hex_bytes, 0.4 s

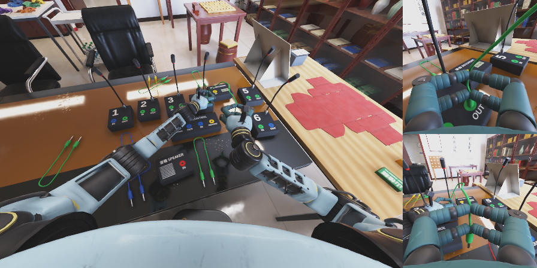R 130 370 378, 4 13 99, 100 0 -4, 0, tips 19 -6 110, 19 7 110, -19 8 109, -19 -8 109. L 42 484 597, 53 15 84, 84 6 -54, 0, tips 19 5 109, 19 -7 110, -19 -8 109, -19 7 108. Base. Head 2 56. Camera 581, 0 83 56, 100 0 0

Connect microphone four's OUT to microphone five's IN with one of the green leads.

7FD7FF807800800800FFF8008008008008008008008008008008008008537F27F7800800800F3C80089C81D80076481E80076A82280089882C800800800800800
